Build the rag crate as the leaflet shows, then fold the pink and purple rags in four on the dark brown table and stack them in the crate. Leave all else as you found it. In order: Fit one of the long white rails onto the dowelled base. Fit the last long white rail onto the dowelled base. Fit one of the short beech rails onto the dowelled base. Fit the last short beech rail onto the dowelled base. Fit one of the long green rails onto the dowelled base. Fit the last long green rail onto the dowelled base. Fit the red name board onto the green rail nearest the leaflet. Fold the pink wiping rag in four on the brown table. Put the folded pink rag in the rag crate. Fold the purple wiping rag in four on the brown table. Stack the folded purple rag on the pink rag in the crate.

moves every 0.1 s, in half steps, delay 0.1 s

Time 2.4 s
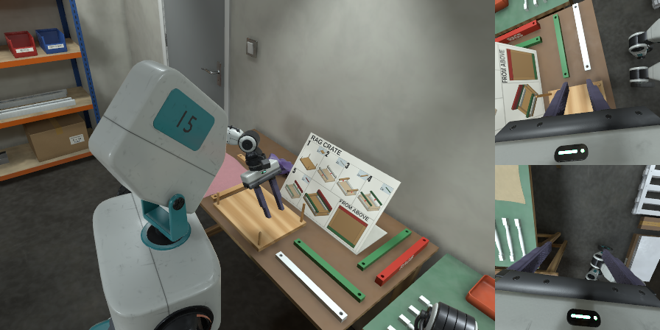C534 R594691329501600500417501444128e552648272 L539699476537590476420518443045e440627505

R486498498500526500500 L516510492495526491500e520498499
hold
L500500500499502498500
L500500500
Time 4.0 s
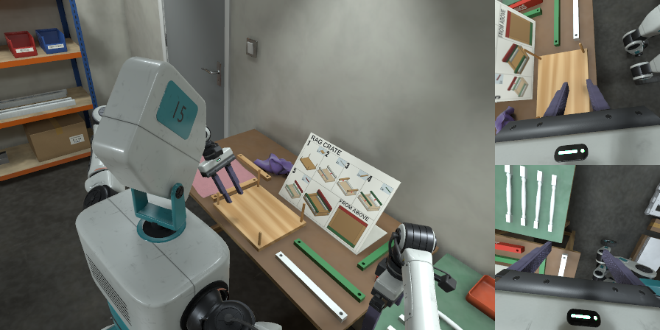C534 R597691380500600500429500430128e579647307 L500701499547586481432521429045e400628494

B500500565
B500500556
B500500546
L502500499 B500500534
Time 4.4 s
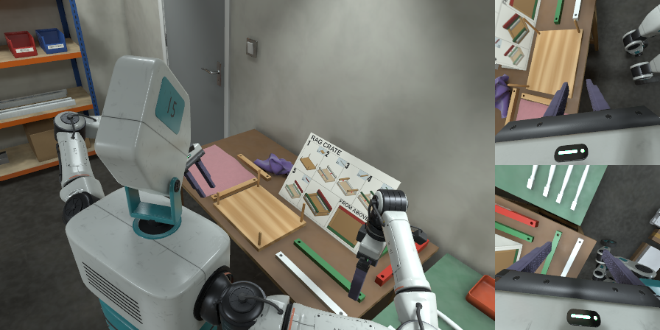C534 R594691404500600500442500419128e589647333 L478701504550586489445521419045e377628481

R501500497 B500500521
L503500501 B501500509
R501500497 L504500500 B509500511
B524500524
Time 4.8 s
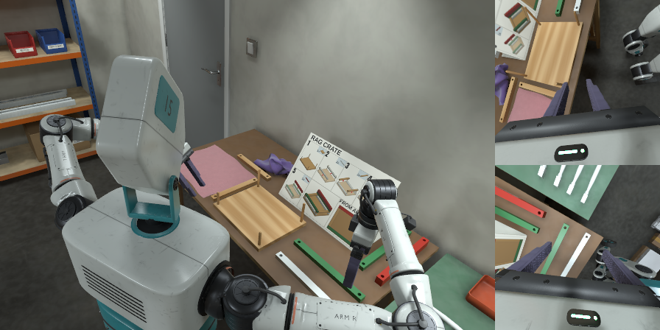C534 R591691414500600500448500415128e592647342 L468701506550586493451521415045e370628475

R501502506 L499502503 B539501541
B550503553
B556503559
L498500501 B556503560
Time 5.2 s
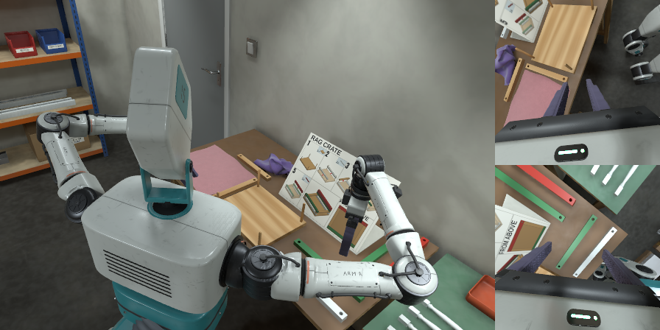C534 R593691442500600501457501410128e600647371 L460701519551586498461521410045e366628478

B551503555
B542502545
B529501531
B513500514
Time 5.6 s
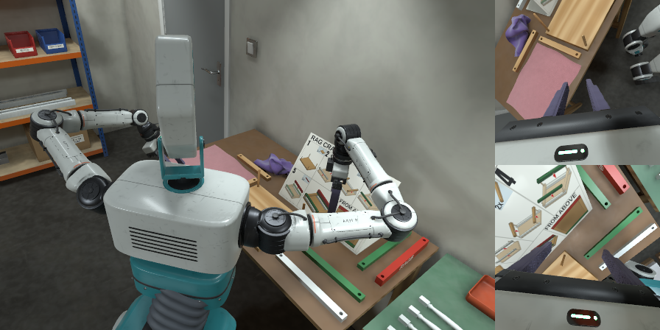C534 R588691487500600500474500403128e608647415 L443701540550586507477521405045e358628482

R502498495 L503498496 B504500498
B504500484
B510500473
R501502502 L502502504 B516500461
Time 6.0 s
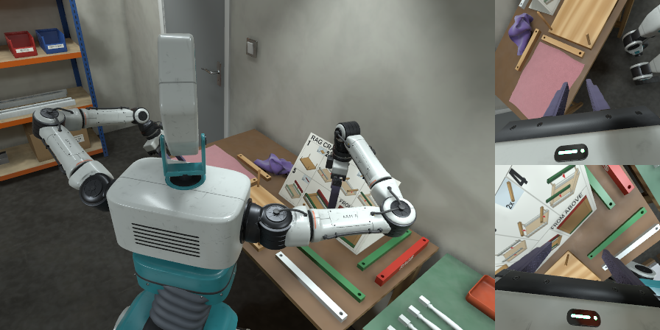C534 R590690487500600500472500404128e609647420 L447701543551586506476521405045e359628486

R502502499 L504500503 B521499451
R501500497500502500500 B525498442
R502502499 B528498435
B530498429
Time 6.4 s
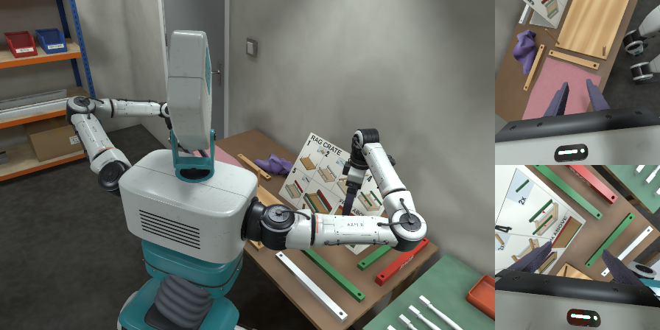C534 R601691478501600500459501409128e611647408 L467701553551586500463521409045e373627509

B531498425
L502500499 B531498423
R502500499 B531498424
B530498427
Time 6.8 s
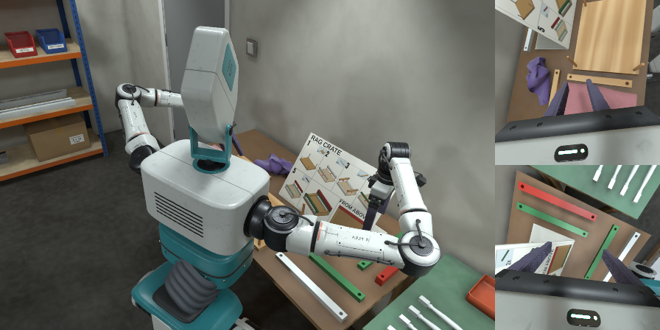C534 R619691457501600500437500422128e611647389 L508701564549586487442521422045e402627541

B529498431
B526499437
B522499445
B518499455
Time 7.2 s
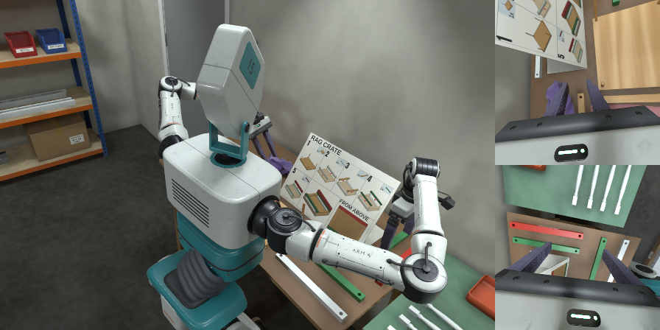C534 R629691438500600500423500436128e607647372 L541701564545586477427521435045e435627565

R498500501 L497500499 B514499466
L498500501 B509500478
L496500502 B504500490
R498498501 L496498502
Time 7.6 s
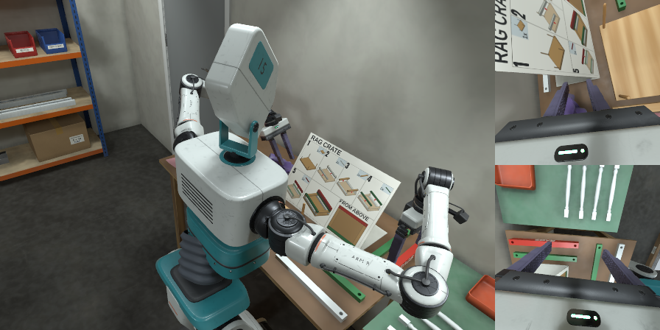C534 R632691429500600500417500444128e603647364 L556701562543586473421521442045e454627574

hold
hold
hold
hold
Le505478493
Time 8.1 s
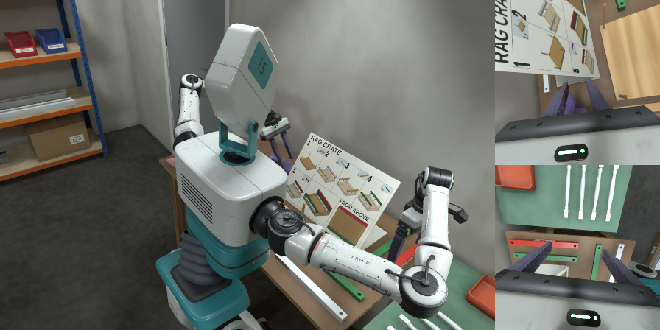C534 R632691429500600500417500444128e603647364 L556701562543586473421521442045e454628574

Le511460487
Le514456484
Le516458483
Le518458482
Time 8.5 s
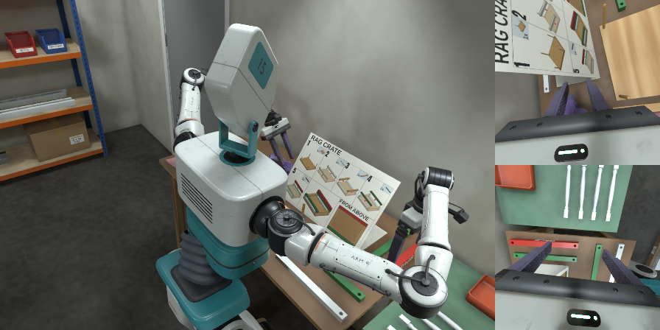C534 R632691429501600500417500444128e603647364 L556701562543586473421521442045e456621572

L500500500e519458481
L495502503e512468485
L465502518e470504500
L434504537e430536509
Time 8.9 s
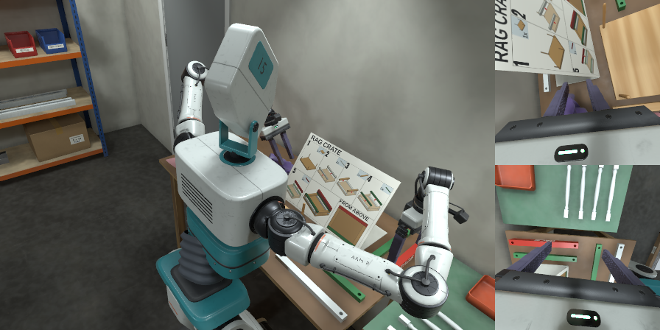C534 R632691429501600500417500444128e603647364 L556701563543586473421521442045e459613568

L412508544
L403512539501502502500
L399516530
L401518527e409552482
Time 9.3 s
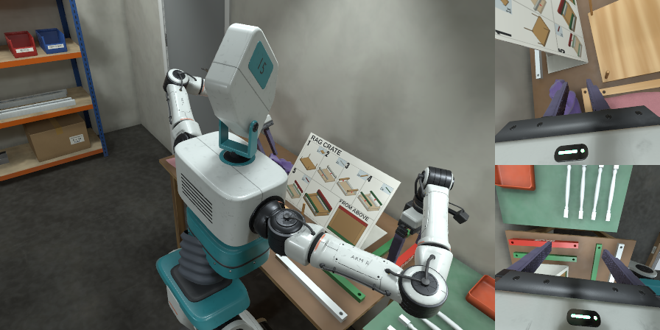C534 R632691429500600500417500444128e603647364 L536703572543586473421521442045e441621569

L418516520e429546481
L436514515e446546483
L444514513e453550484
L441514517e463526481
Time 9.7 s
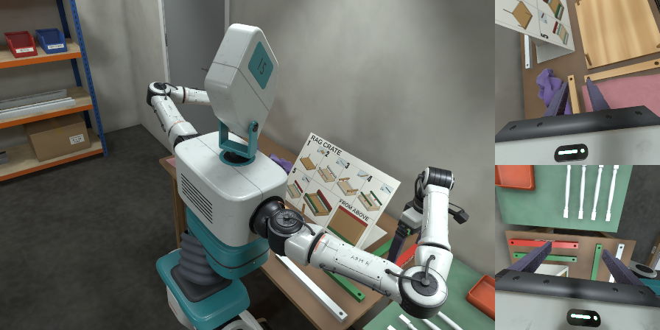C534 R632691429500600500417500444128e603647364 L519706576543586473421521442045e424633565

L430516530e470478473
L422516545
L446510564
L481504571
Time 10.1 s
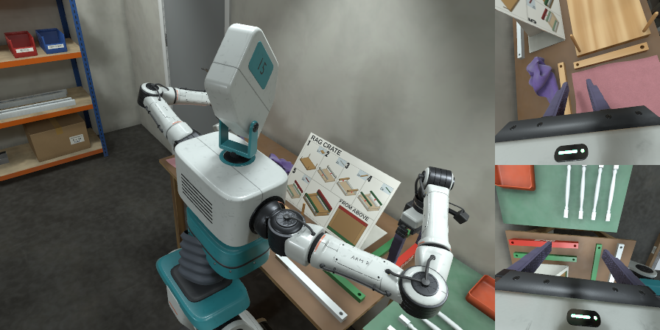C534 R632691429500600500417500444128e603647364 L505709584543586473421521442045e417633560

L519500549e518608534
L542496525e530652532
L555492514e551650528
L565494509e575622526
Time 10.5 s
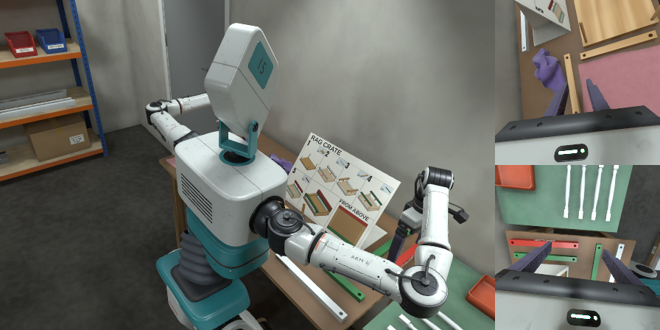C534 R632691429501600500417500444128e603647364 L509709593543586472421521443045e420654565

L590488503
L605488497
L608488491
L606492487
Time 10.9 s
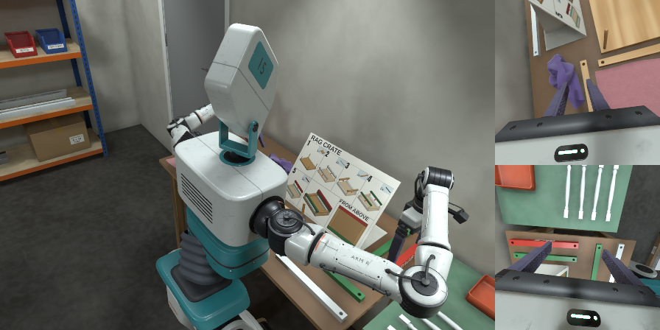C534 R632691429501600500417500444128e603647364 L529707594542587473421520443045e440674571

L605494486
L606498483
L605502481
L603504478
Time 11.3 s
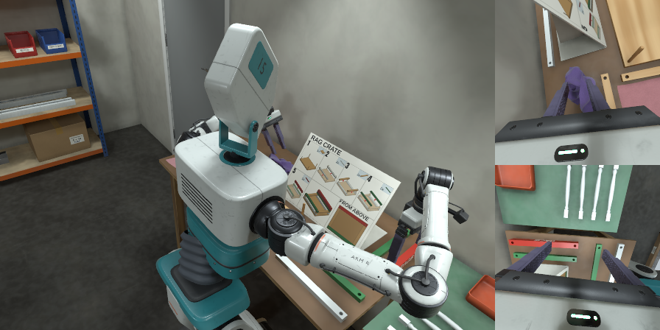C534 R632691429501600500417500444128e603647364 L552706590542587472420520443045e462678574

L602508476
L602514474
L601520472
L598528472
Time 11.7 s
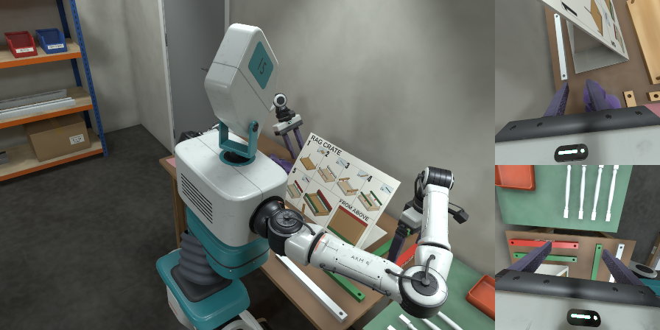C534 R632691429501600500417500444128e603647364 L572707585542587473420520443045e482677572

L594536469
L587544468
L577554467
L556548473
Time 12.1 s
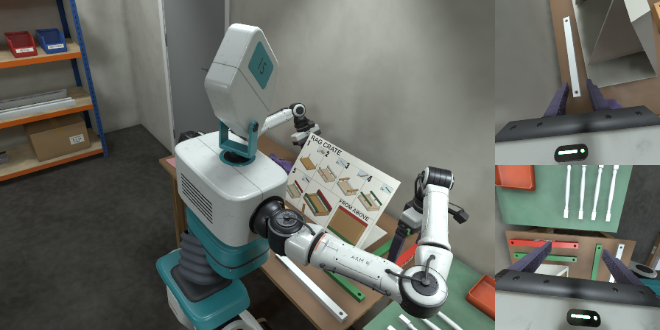C534 R632691429501600500417500444128e603647364 L594716577541587473420520443045e499677566

L527528486
hold
hold
hold
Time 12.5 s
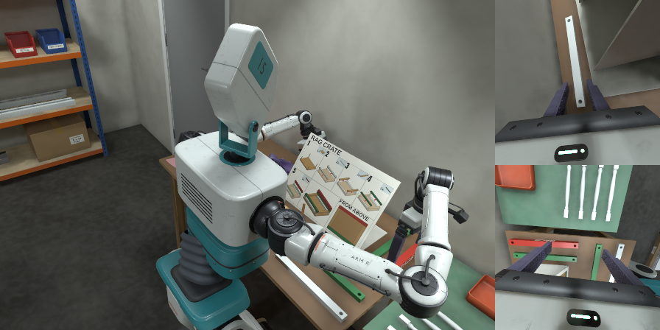C534 R632691429501600500418500443128e603647364 L599721575542587473421521443045e504678562

hold
L511524494
L522546486
L525552483
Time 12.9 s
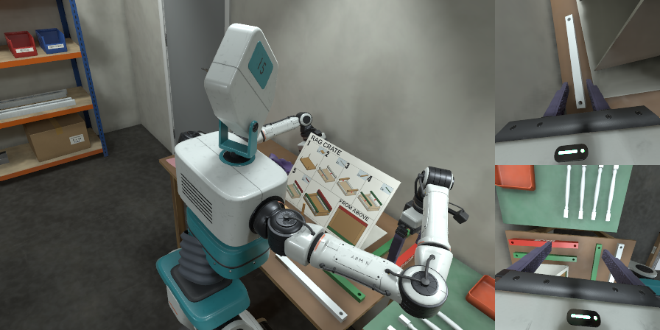C534 R632691429501600500417500444128e603647364 L600723574542587473421521442045e505678561

L520542487
L510526493
hold
L500500500
